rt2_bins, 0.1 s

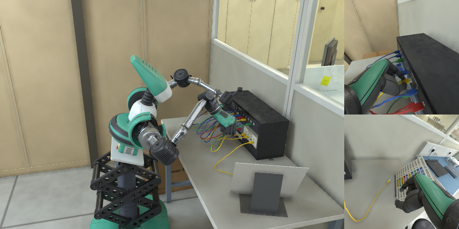R 483 -345 1049, 13 15 -98, 77 -64 0, 15, tips 15 26 125, 15 68 126, 6 44 74, -10 40 66, -21 39 60. L 669 110 956, 55 11 -83, 14 -99 -3, 2, tips 14 -34 124, 16 -57 126, 7 -45 63, -10 -43 56, -22 -42 51. Base. Camera 18 -1687 1776, 13 90 -41, 99 -14 0

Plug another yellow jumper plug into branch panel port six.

0 128 128 128 128 128 128 216 128 128 128 128 128 128 128 128 128 128 128 128 128 128 128 128 128 128 128 128 128 255 128 128 128 128 128 128 128 128 128 128 128 128 128 128 128 128 128 128
